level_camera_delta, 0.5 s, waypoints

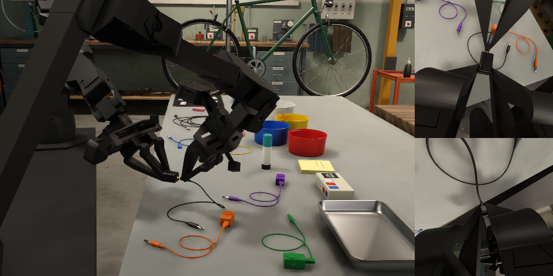R -33 278 750, -60 76 24, -41 -4 -91, 7. L -80 286 770, 62 72 -31, -43 -2 -90, 17. Camera 345, 0 27 96, 100 -1 0

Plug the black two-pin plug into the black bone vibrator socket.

R503500501500500500496 L500500500500500500496
